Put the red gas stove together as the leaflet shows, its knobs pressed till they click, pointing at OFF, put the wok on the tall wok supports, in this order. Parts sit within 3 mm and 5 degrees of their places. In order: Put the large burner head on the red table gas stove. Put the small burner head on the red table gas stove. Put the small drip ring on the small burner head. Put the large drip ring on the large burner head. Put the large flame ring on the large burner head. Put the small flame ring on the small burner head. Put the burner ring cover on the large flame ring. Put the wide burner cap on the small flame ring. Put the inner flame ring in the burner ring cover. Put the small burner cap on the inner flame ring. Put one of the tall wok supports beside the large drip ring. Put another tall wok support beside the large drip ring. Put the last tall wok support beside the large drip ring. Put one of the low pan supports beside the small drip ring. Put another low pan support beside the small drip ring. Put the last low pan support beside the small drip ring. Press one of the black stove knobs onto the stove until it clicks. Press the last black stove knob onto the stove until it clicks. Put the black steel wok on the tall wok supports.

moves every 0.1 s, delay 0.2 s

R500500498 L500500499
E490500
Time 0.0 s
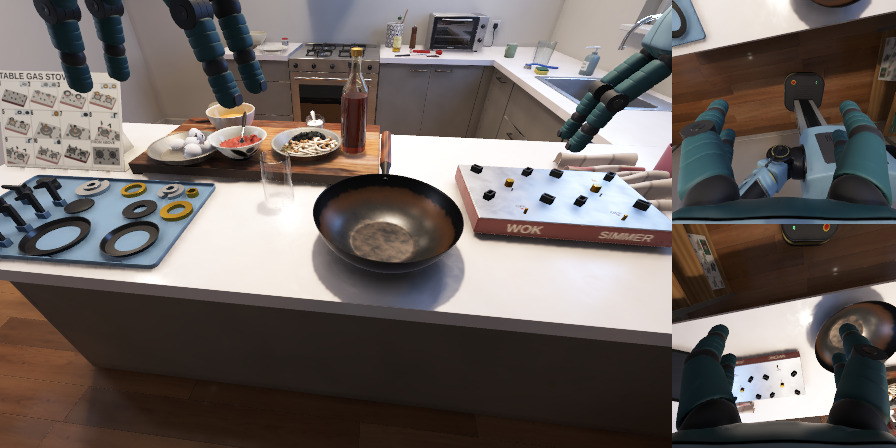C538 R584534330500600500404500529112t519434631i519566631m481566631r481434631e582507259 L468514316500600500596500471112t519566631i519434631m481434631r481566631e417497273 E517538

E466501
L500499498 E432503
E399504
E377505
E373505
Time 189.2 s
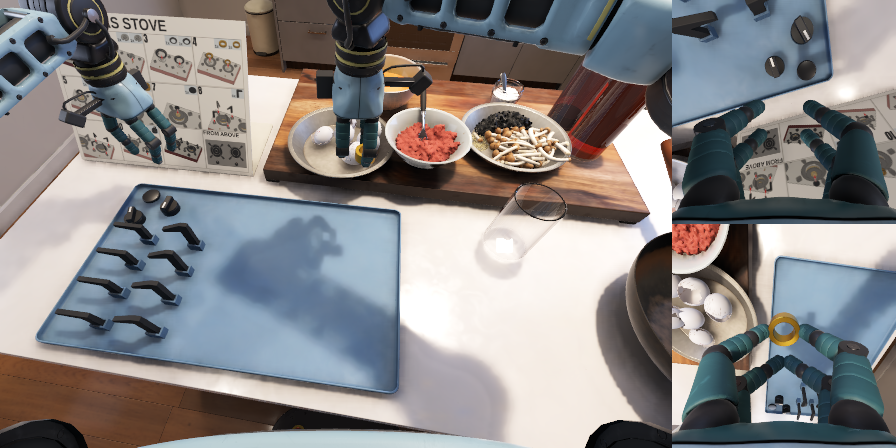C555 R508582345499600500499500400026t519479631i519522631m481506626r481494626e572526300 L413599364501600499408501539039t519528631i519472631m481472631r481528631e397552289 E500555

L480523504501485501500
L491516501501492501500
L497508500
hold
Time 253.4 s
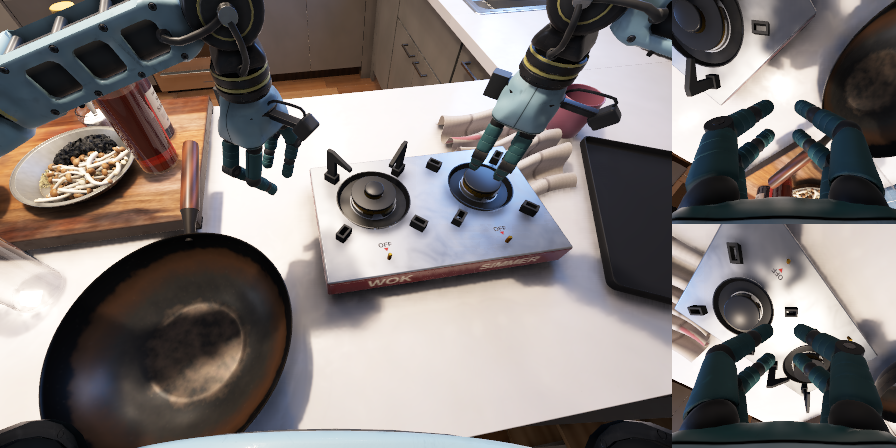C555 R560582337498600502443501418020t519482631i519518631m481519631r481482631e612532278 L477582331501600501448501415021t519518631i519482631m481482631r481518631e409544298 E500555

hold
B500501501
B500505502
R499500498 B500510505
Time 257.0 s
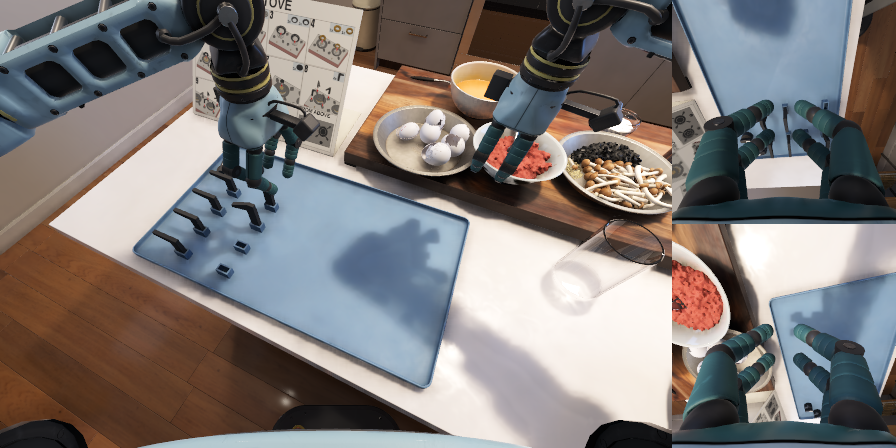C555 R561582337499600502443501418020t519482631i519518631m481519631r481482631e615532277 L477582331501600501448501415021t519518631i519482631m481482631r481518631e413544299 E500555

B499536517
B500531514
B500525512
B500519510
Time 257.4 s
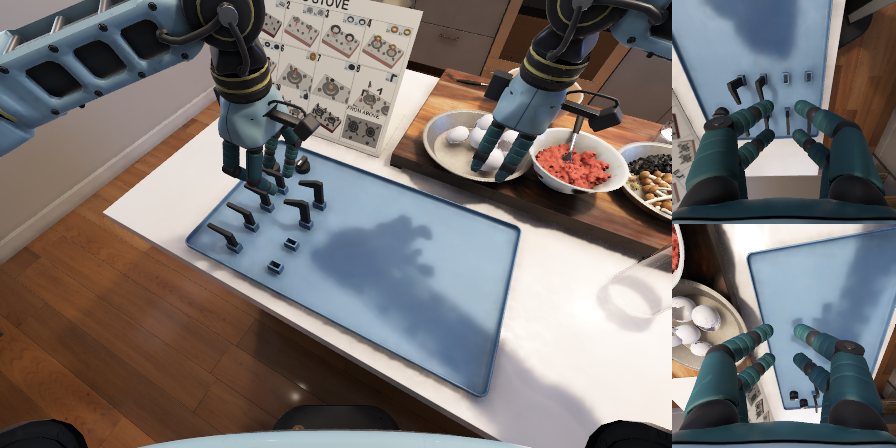C555 R561582337499600502443501418020t519482631i519518631m481519631r481482631e614532277 L477582331501600501448501415021t519518631i519482631m481482631r481518631e411544298 E500555

B500514507
B500508504
hold
hold
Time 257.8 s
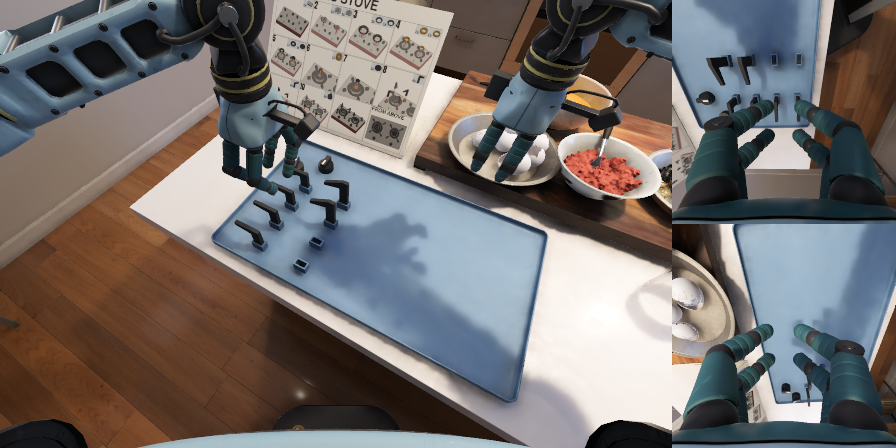C555 R561582337499600502443501418020t519482631i519518631m481519631r481482631e613532278 L477582331502600501448501415021t519518631i519482631m481482631r481518631e410544298 E500555

hold
hold
hold
hold
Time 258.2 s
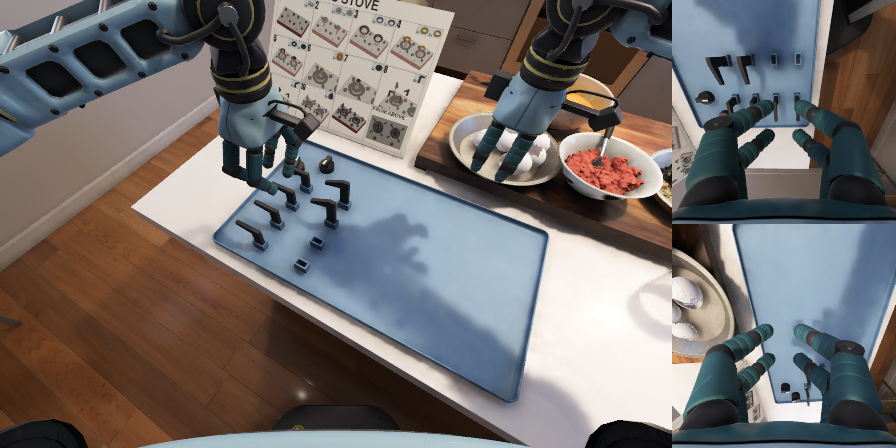C555 R561582337499600502443501418020t519482631i519518631m481519631r481482631e611532278 L477582331501600501448501415021t519518631i519482631m481482631r481518631e409544298 E500555

hold
hold
L506504503500500501500
L512509507
L521516513499500501500
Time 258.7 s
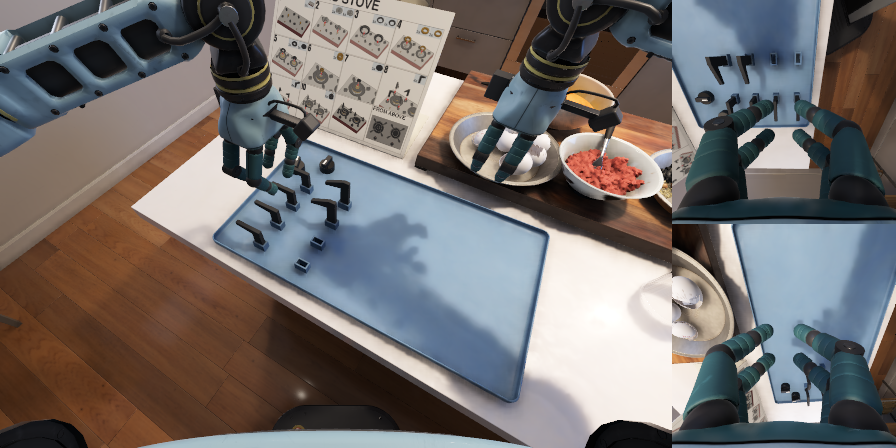C555 R561582337499600502443501418020t519482631i519518631m481519631r481482631e612532278 L477582331501600501448501415021t519518631i519482631m481482631r481518631e409544298 E500555

L527522517
L532528521500499500500
L534533522501498500500
L532535520
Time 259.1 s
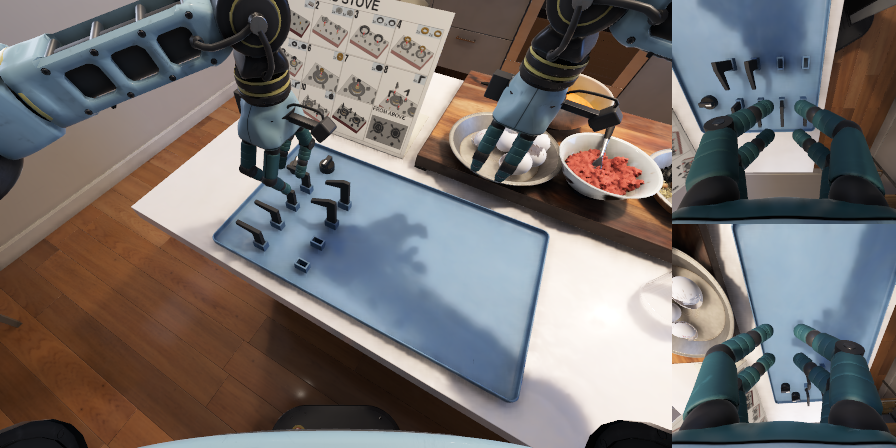C555 R561582337499600502443501418020t519482631i519518631m481519631r481482631e612532278 L482586335500600499448500415021t519518631i519482631m481482631r481518631e415546301 E500555

L526535516501498500500
L518531511
L510526505501498499500
L504517502
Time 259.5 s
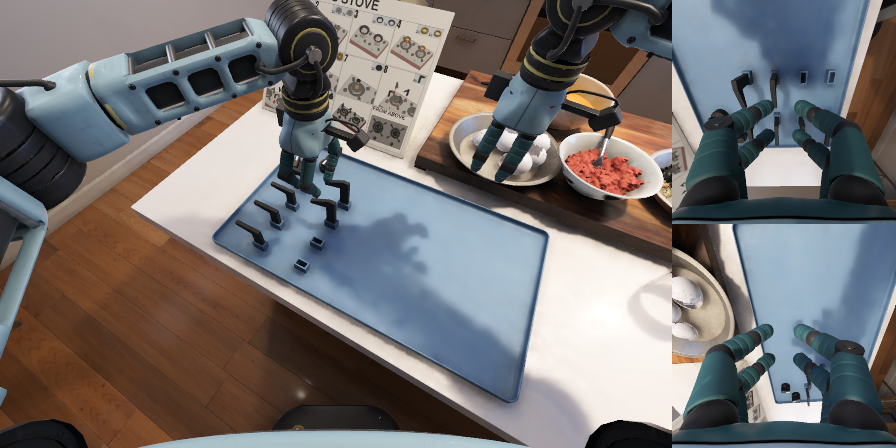C555 R561582337499600502443501418020t519482631i519518631m481519631r481482631e611532278 L493598342499600499449499414021t519518631i519482631m481482631r481518631e427551305 E500555

hold
hold
hold
hold
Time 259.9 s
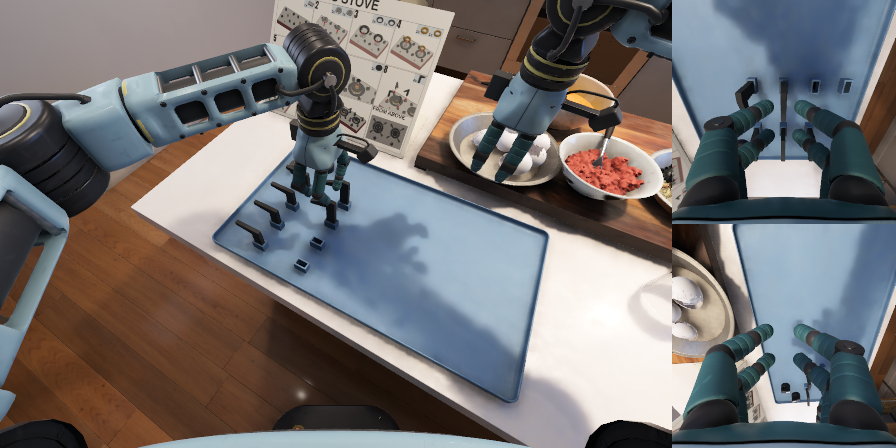C555 R561582337499600502443501418020t519482631i519518631m481519631r481482631e612532278 L495604343500600500451500413021t519518631i519482631m481482631r481518631e429553305 E500555

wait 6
L498499499
hold
hold
hold
L499504499
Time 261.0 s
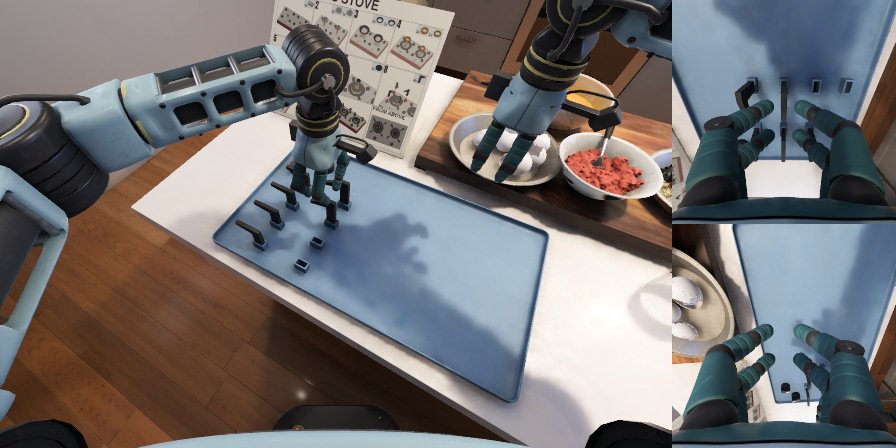C555 R561582337499600502443501418020t519482631i519518631m481519631r481482631e612532278 L495604343500600500451500413021t519518631i519482631m481482631r481518631e428553305 E500555

L499509499
L499516499
L499520499
L498521499
L498520498
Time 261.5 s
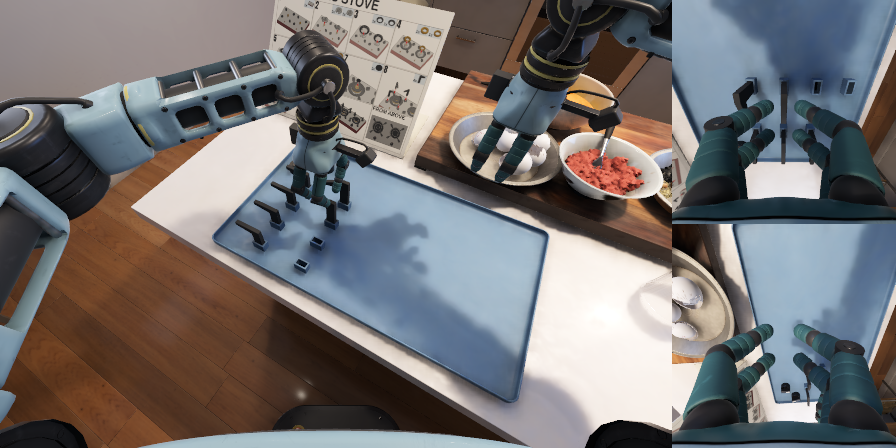C555 R561582337499600502443501418020t519482631i519518631m481519631r481482631e612532278 L495606343500600500451500413021t519518631i519482631m481482631r481518631e428554305 E500555

L499516499501500500500
L499512498
L499507498
hold
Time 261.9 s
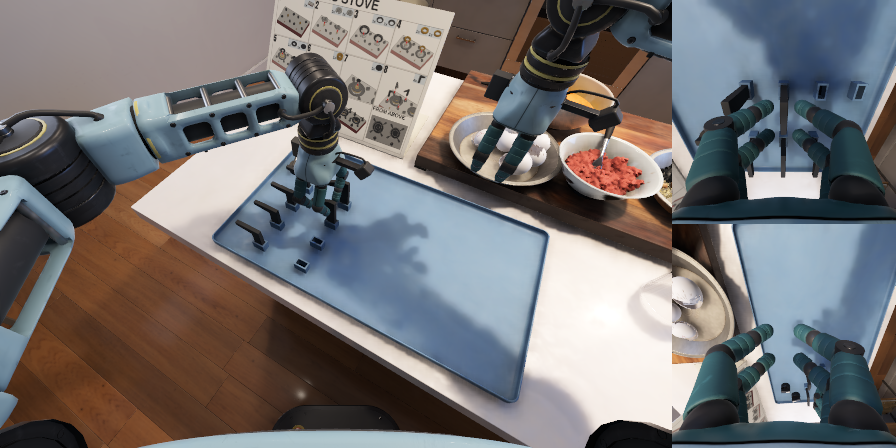C555 R561582337499600502443501418020t519482631i519518631m481519631r481482631e612532278 L495613343500600500451500413021t519518631i519482631m481482631r481518631e428556305 E500555

L499501499
hold
hold
Lt500495500i500506500m500504500r500496500
